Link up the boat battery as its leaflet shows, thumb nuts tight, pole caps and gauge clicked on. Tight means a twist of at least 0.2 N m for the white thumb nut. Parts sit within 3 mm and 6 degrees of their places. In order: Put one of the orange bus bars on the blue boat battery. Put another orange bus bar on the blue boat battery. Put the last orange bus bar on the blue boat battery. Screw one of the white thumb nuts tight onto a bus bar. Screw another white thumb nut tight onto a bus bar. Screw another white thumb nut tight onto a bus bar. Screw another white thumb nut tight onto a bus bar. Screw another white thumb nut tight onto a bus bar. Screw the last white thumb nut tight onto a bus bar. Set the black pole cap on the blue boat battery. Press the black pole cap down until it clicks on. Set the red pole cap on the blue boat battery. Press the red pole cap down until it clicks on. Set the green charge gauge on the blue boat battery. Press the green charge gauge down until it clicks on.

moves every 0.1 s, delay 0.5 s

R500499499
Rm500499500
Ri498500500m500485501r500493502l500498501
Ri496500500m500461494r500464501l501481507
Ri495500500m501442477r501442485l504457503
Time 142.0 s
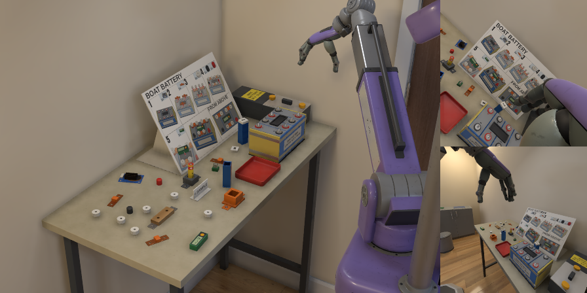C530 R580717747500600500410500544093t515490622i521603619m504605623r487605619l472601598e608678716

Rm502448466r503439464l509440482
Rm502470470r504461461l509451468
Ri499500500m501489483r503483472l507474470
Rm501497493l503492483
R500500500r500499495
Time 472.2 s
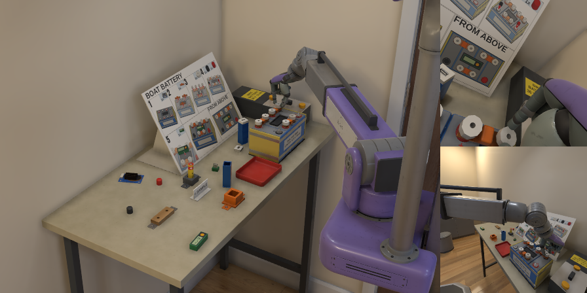C530 R556777803499600499451500587003t515530622i516564623m506533576r492529569l484530560e576727754

R499499499499554499500m500501498r500500497
R499499499499554499500
R500499499499555498500
R500500499499554499500
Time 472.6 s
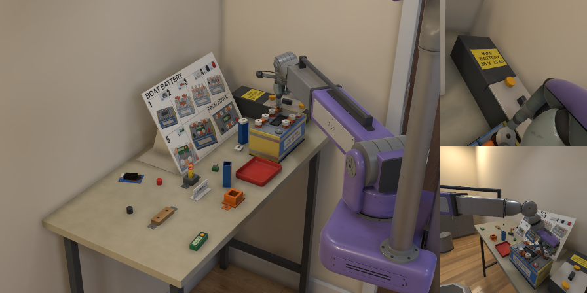C530 R556777803499600501531500595003t515531622i516564623m507532572r492528566l483531557e558727752

R500500500499550500500t503510497i500491498
R500498500498531500500t501503499i500497499r500500499
R500497499498511499500t499500500i500501500r500500501
Rt500499500r500500501
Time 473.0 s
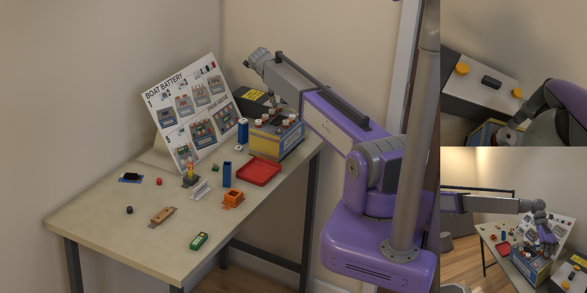C530 R556777803499600501590501543003t515531622i516565623m507533570r492528564l483531557e542727766

Ri500501500r500500499
Rt500499500i500501500r500500499
Rt500497499i500503500
Rt500497500i500504500
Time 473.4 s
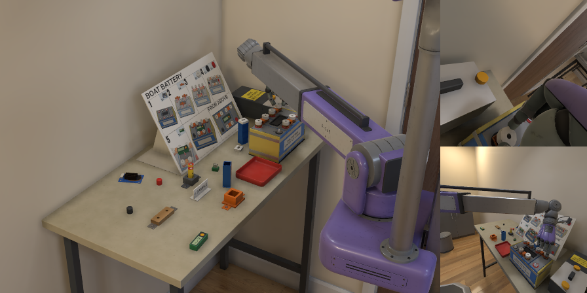C530 R556777803499600501599501487004t515530622i515565623m507533570r492528564l483531557e538726779

R500499499500488500500i500503500m500500502r500500501l500500501
R500498499500467500500m500500506r499500504l500500506
R500497498500453500500i499500500m500500509r499502508l499500505
R501497498501447500500m500502508r499501506l499501509
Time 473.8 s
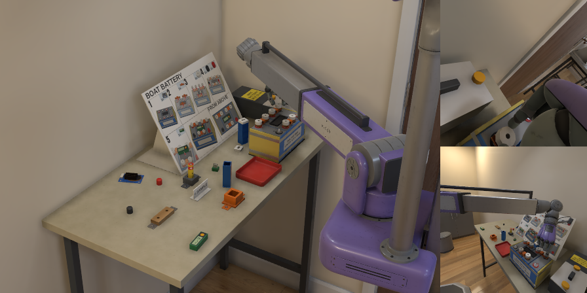C530 R556777803500600500599500487007t515528622i516567623m507533570r493528565l483531557e538726779

R501499499501447500500m500501505r500501504l500500504
R501499499501447500500m500501503r500502505l500501505
R501499499501447500500m500501503
R501498499501446501500m499501503r500501503
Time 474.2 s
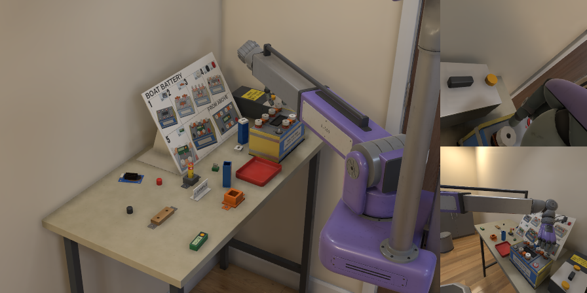C530 R556777803500600499596500529011t515526622i516570623m507532575r492529569l483531561e540726768

R501498500501446501500m499501503r499500502l500501504
R501498500501447501500m500501503
R501499500501447501500m500501503r500500501l500500502
R501499500501447502500m500501503l500500501
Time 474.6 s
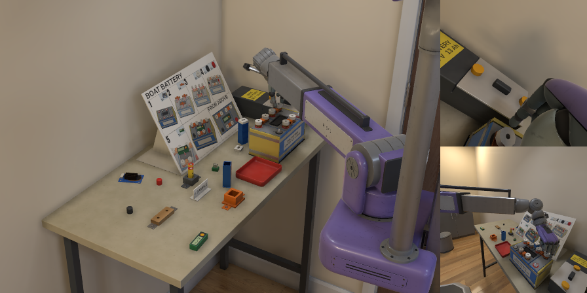C530 R556777803501600499547500588012t515526622i515570623m507534581r492531576l482532567e555726753

R501499500500446502500m500501502
R501499499500446501500
R500499500500447501500
R500499500499447501500
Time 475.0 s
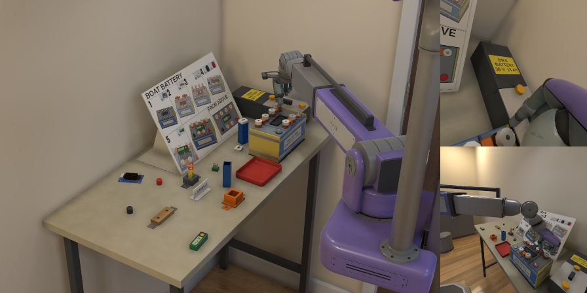C530 R556776803501600500469500595012t515526622i515570623m507535585r491531578l482532570e573726753

R500500500499446501500t500504500i500497500
R501501499499446500500t500505500i500496500
R500501499499457500500t500505500i500495500
R500500500499475500500t500499500i501495500
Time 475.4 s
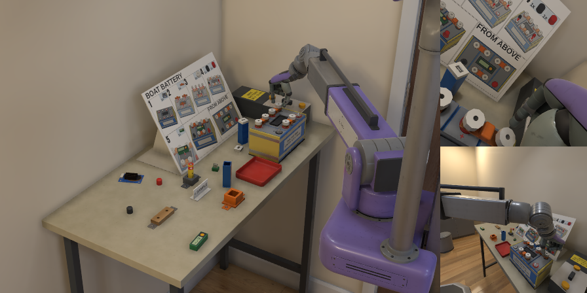C530 R556777803500600501410500544013t515526622i515570623m507536586r492531578l482532570e586726768

R500500499499489500500t500503499i500497500r500500499
R500499499499494500500t501509497i501493499m500499497r500499497l501500498
R500499499499509500500t501514496i502488498m500498496r500499496l501499496
R500499499499533501500i502487497m500498496r500499496l502499496
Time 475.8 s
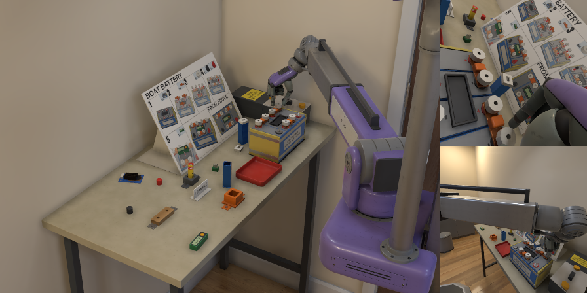C530 R556777803500600501404500472008t515529622i515566623m507536586r492531578l482532570e585727789

R501498499500549501500t501515496i502486497m500498496r500499496l502499496
R501499499501554500500m500498496r500499496l501500496
R500499499501555500500m500499496r500499496l501499496
R500498499501554500500t503514495m500499496r500499496l501499496
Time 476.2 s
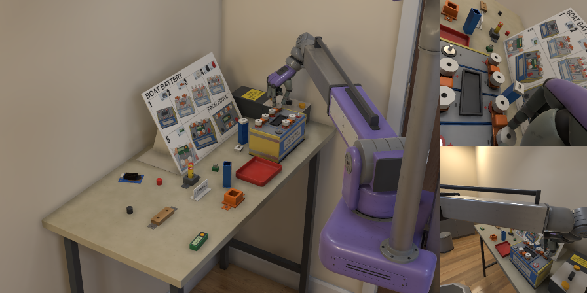C530 R556777803500600500405500468005t515530622i516564622m507535584r492530576l482532568e584727790

R500498499501555500500t504515495m500499496r500499496l501500496
R500498499501555500500i502487497m500499496r500499496l500500497
R500498499502555500500m500499496r500499496
R500498499502555499500m500500496r500500496l500500498
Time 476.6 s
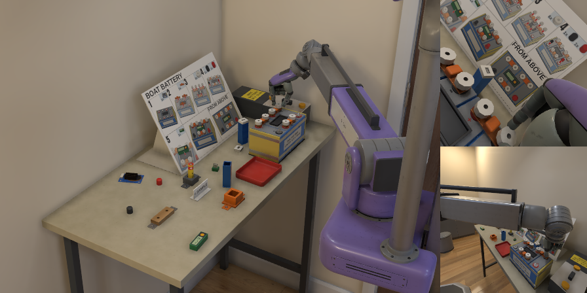C530 R556777803500600499409500542003t514530622i516563622m507533579r492529572l483531563e586727770

R500498499501555499500
R499499499501555499500
R499499498501556499500t509515495m500500497r500500497
R499498498500555499500t514513496i500489497
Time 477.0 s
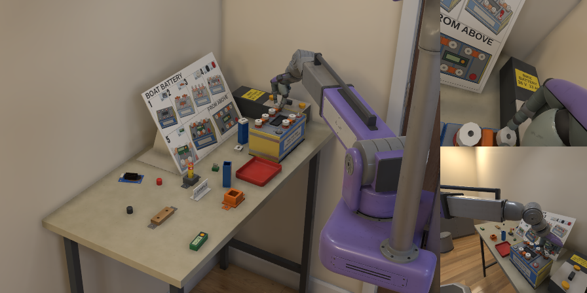C530 R556777803499600500469500595003t515530622i516563622m507532575r492528568l484530558e574727753

R497498499500554500500t514510497i500492498
R495498500500554499500t512506499i500495499m500501500r500501498
R496499502500555499500t508506499i500497499m500501502r499501499l500500502
R497499503499555500500t508507499i500494499m500501503l500500503
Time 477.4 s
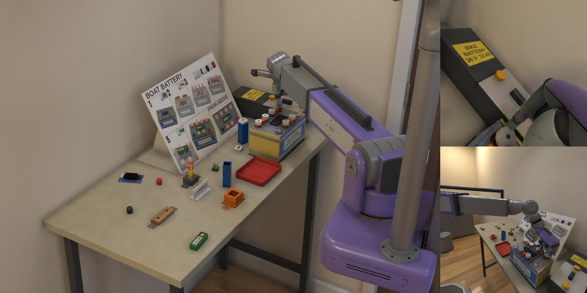C530 R557778803500600500549500587001t506532621i517563622m507532572r492528566l483531557e555727753

R498499503499543500500t503504499i500496499m500500501r500501500l500500501
R500498502499521499500t499500500i500498500m500499498r500499500l500500499
R500497501t499499500i500498500
R500497501500500500500t500499500i500499500r500499499
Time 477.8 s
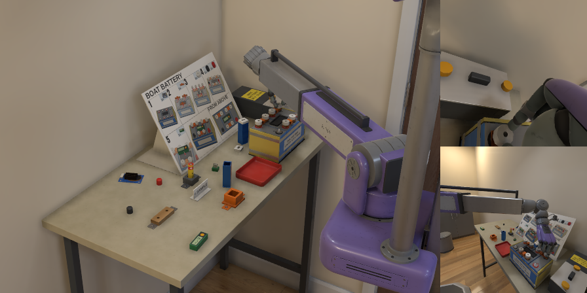C530 R556777802500600501597500525002t512532621i515564623m507533570r492529565l483531556e540727768

Rt500498500
Ri500499500l501500500
Rt501495499i500504500m500500501r500500501l501500501
R500499499500495500500t503496500m500500506r500500503l500500506
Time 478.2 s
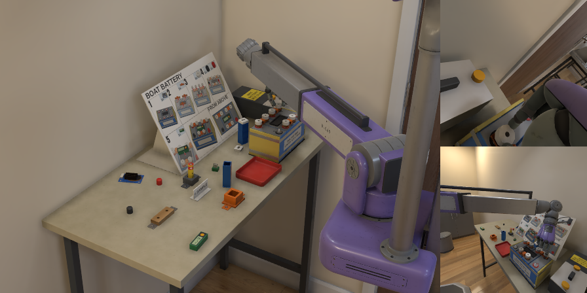C530 R556777802500600500599500487003t511531622i515566623m507532570r492528565l483531556e538727779

R500499499500476500500i500504500m500502511r499502507l500499507
R501498499500457500500t503499501i500501500m500502507r499501507l499501509
R501497498500448499500m500501504r500501505l500501505
R501498499501447500500m500501503r500501503l500501503
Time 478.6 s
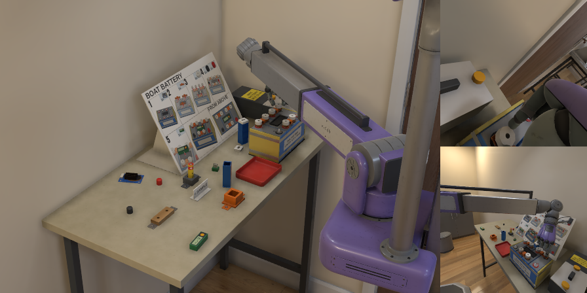C530 R556777803500600500599500487006t511529621i515567623m507532570r492528565l483531556e538726779

R501499499501446500500r500501503l500501502
R501499499501446500500m500501503l500501502
R501498499501447501500m499501503r500501503l500501502
R501498499501447501500m499501503l500501504
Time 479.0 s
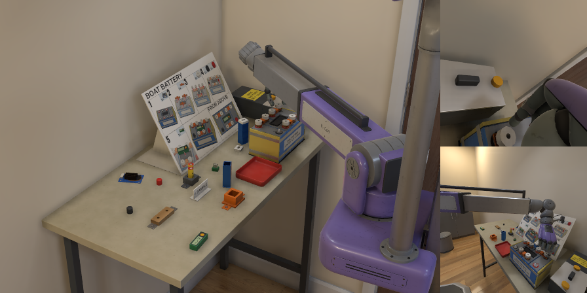C530 R556777803500600499592500539012t514526622i515570623m507534579r492529573l482531565e542726766

R501498499502446501500m500501503l500501504
R501499499501447501500m500501503
R501499500501447501500
R500499500500446502500l500500501
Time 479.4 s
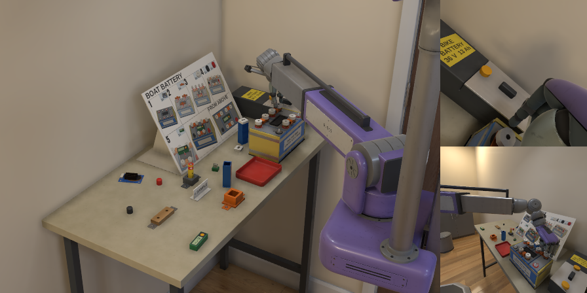C530 R556777803501600499536501593012t515526622i515570623m507535582r492530576l482532567e558726752

R501499500500447502500
R501499500500446501500
R501499499499447501500
R500499499499446501500t501503500i500497500
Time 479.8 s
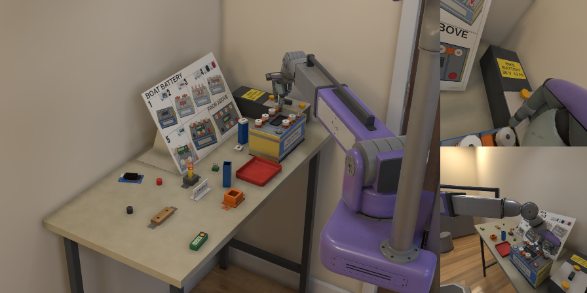C530 R556777803501600501457500590012t515526622i515570623m506536586r492531578l482532570e576726754

R500500500499447500500t500505500i500495500
R500501500499451500500t500505500i500494500
R500501500499467500500t500505500i501495499
R500500499499484500500t500503499
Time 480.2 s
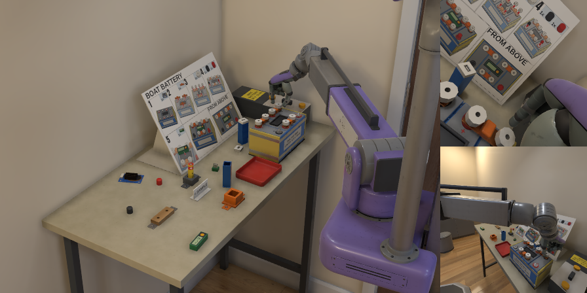C530 R556777803500600501406500533013t515526622i515570623m506536586r492531578l482532570e586726772

R500500499499493500500t500508497i501492499m500499497r500499497l501500498
R500500499499502500500t501513495i502487497m500498496r500499496l501499496
R500499499500523500500m500498496r500499496l502499496
R500499499500544501500i502487497m500498496r500499496l502499496
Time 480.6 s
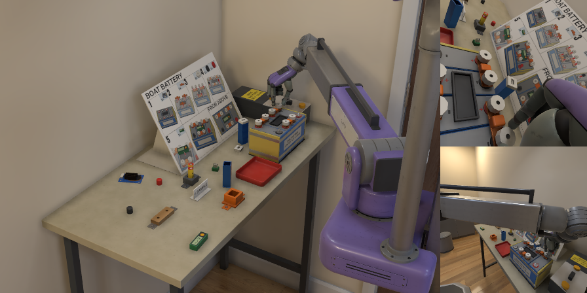C530 R556777803500600501405500468007t515529622i515565623m506536586r492531578l482532570e584727790

R501499498500553501500t501513496m500498496r500499496l502500496
R500499499501555500500t502513496m500499496r500499496l501499496
R499499499501554500500m501499496r500499496l501499496
R500499499501554501500t503513496m501499496r500499496l500499496
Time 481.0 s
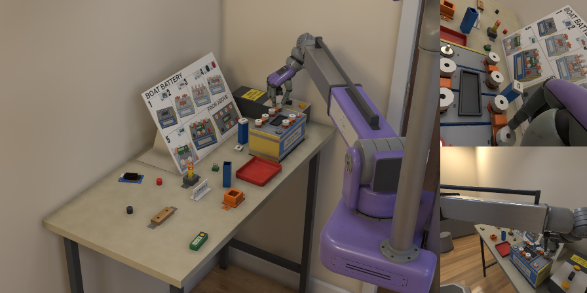C530 R556777803500600500403500476004t515530622i516564622m506534583r492530575l483531567e585727788

R500499499501554500500m500499496r500499496
R500498499501555499500t504513496m500499496r500499496l500500498
R499498499502556499500
R499499499502554499500t503512496m500500497r500500497l500501499
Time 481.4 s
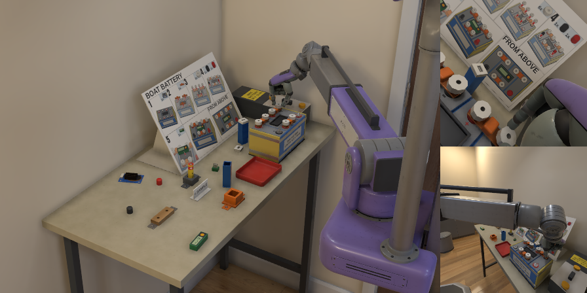C530 R556777803500600499415500553003t514530622i516564622m507533578r492529571l484530562e585727767

R499499499501554499500
R499499499500555499500
R500499500500555499500m500501498r500501497l501500499
R500499500500555499500
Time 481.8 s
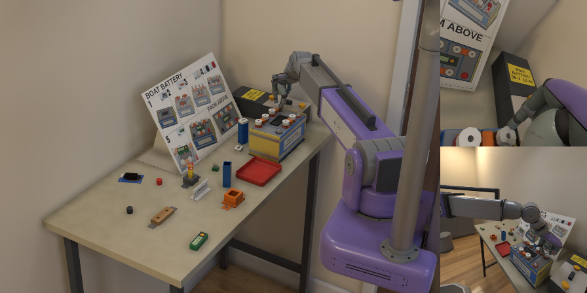C530 R556777803499600500482500598003t515531622i516565623m507532574r492528567l483530558e572727752

R499499499500555499500
R499499499499554499500
R500499500499554499500
R500499500499550499500t503508497i501491498
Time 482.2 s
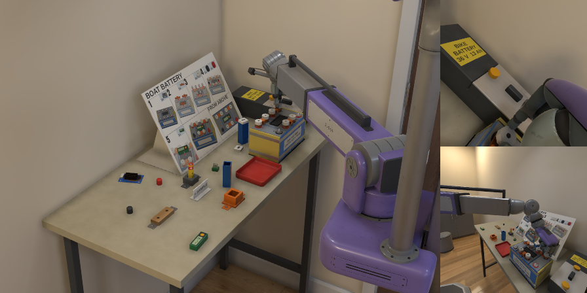C530 R556777803499600500559500581003t514531621i516565623m507532572r492528566l483531557e553727755

R500498500499530499500t501503499i500498499r500500499
R500497499t499500500i500501500r500500501
R500497499499501500500t500499500r499500500
Ri500501500r500500499
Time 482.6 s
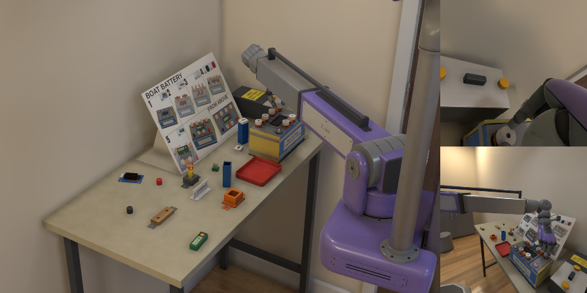C530 R556778803499600501599501513003t515531621i516565623m507533570r493529564l484531556e539727772

Rt500499500r500500499
Rt500498500i500501500
R500499499500495500500
R500498499500476500500t500499500
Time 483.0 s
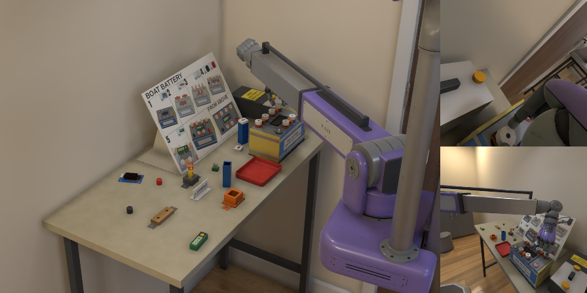C530 R556777803500600500599500487005t514530622i516567623m507533570r493529565l484531556e538727779

R500497499500457500500t501498500i500501500m500500504r500500503l500499503
R501497498501448500500
R501498498501446500500t500498500m500500505l500500502
R501499499501447500500m500500506r499502505l499501506
R501499499501448500500i499501500m500500507r499501506l499501506
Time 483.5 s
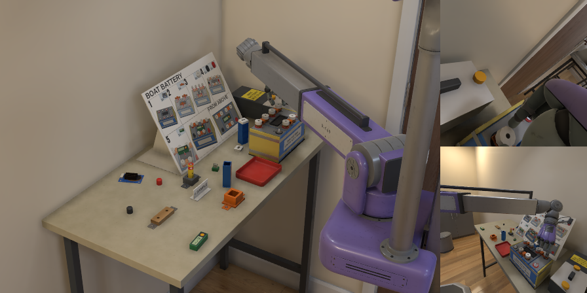C530 R556777803500600500600500495008t514528622i516568623m507533570r493528565l484531556e538726775

R501498499501447500500m500500506
R501498499501446501500m499501503r500500504l500502507
R501498500501447502500m499501503r500502504l500502506
R501499500501447501500m500501503r500501503l500501505
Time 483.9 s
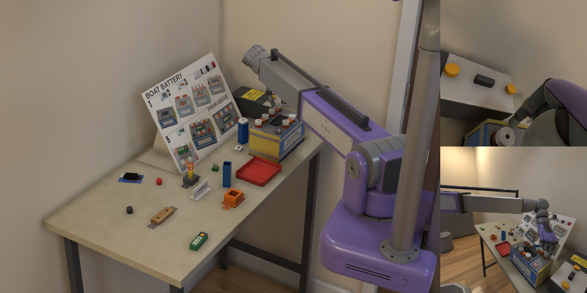C530 R556777803500600499575500566010t515526622i516568623m507533575r493528568l483530559e549726757

R501499500501446501500m500501503r499501502
R500499499501446502500m500501502l500500502
R501499499500447502500m500501502
R501499500500446501500m500501501
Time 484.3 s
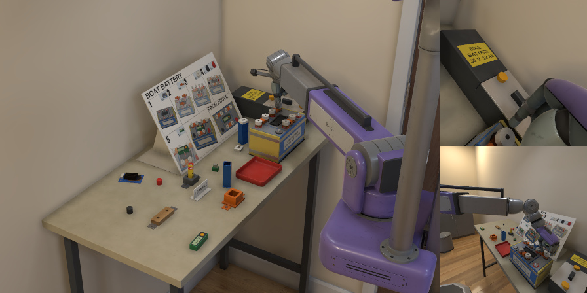C530 R556776803501600499506501600010t515526622i515569623m507533582r492530575l482531567e567726751

R500499500499447501500m500502501
R500499500499447501500t500501500i500501500m500502501
R501500500499446500500t500504500i500498500
R500501500499450500500i500494500
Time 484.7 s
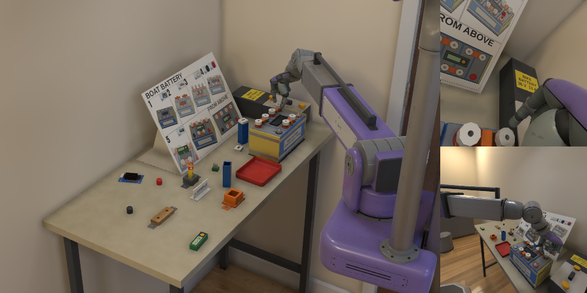C530 R556777803500600501433500574011t515526622i515569623m507534585r491531578l482532570e583726762

R500501499499467500500t500504501i501493500
R500500499499484500500t500499500i500498500
R500500499499493500500t500501500
R500500499499501500500t501507498i501495499m500499498r500500497l501500499
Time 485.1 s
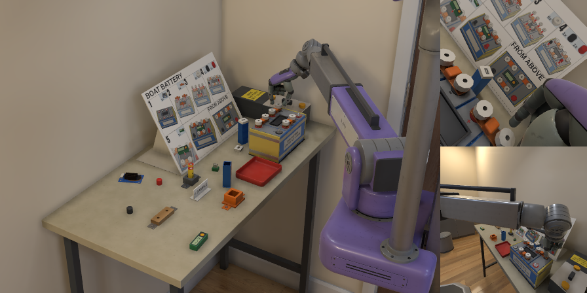C530 R556777803500600501400500504012t515526622i515570623m507536586r491531579l482532570e586726783

R500499499500523501500t502513496i502489498m500498496r501499496l501499496
R500499499500544501500t502513496i502488498m500498496l502499496
R501499499500553500500t501513496m500498496r500499496l502499496
R500499499501555500500t502513496i501488497m500498496r500499496l502500496
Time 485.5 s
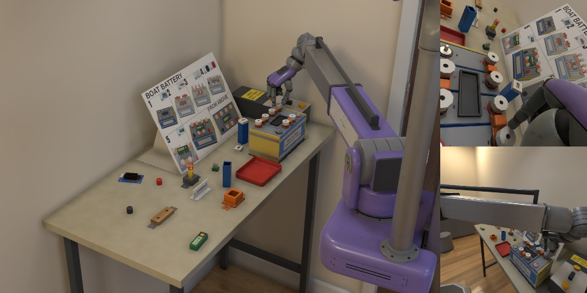C530 R556777803500600500407500463008t515528622i515566623m507536586r491531579l482532570e583727792

R500498499501554501500m500499496r500499496l501499496
R500498499501555501500m500499496r500499496l501499496
R499499499501555500500m500499496r500499496l500499496
R499499499502556499500m500499496r500499496
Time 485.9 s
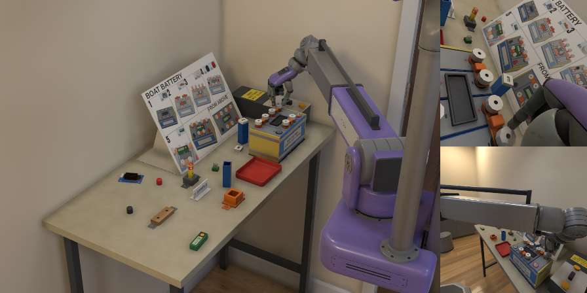C530 R556778803500600499400500505005t515530621i516565623m507534583r492530575l483531566e587727778

R499498499502556499500m500499496r500499496
R499498499501555500500m500499496r500499496l500501499
R500498499501554500500
R500499499501555499500t503512496m500500497r500500497l500501499
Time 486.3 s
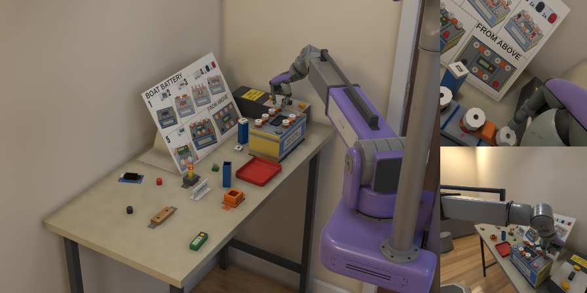C530 R556777803499600499435500576004t515530622i515565622m507533578r492529571l484530561e580727758

R499499499500556498500
R499499499500555499500
R499499499500554499500i502487497m500501498r500501498
R499499500499555499500
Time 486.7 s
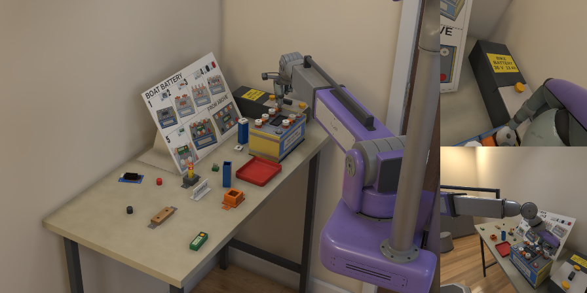C530 R556777803499600500511500599003t514531621i515565622m507532573r492528567l483530558e562727751

R500499500499556499500
R500499500499550499500t501508498i501491499
R500498499499529500500t500502500i500498500r500499500
R500497499t500499500i500501500m500500501
